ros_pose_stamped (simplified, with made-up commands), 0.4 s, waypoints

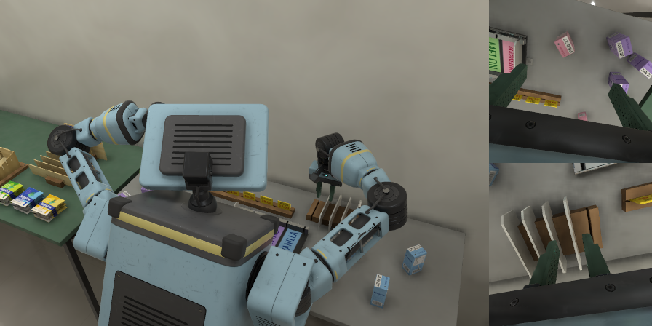R 582 -183 126, 0 1 -100, -1 100 1, 32. L 326 261 272, 0 0 -100, -1 100 0, 110. Base. Camera -495 -457 1104, 70 38 -61, 44 -90 -5
right_pose: {position: {x: 0.5824, y: -0.1832, z: 0.1256}, orientation: {x: -0.005, y: 1.000, z: 0.004, w: 0.001}}
right_gripper: {position: 0.0322}
left_pose: {position: {x: 0.3260, y: 0.2606, z: 0.2725}, orientation: {x: -0.004, y: 1.000, z: 0.001, w: 0.002}}
left_gripper: {position: 0.1100}
base: {forward: 0.0000, left: 0.0000, turn_left: 0.000}

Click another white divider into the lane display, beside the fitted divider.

right_pose: {position: {x: 0.5895, y: -0.1824, z: 0.1176}, orientation: {x: -0.004, y: 1.000, z: 0.003, w: 0.002}}
left_pose: {position: {x: 0.3267, y: 0.2614, z: 0.2715}, orientation: {x: -0.004, y: 1.000, z: 0.001, w: 0.002}}
base: {forward: 0.0002, left: 0.0006, turn_left: 0.000}
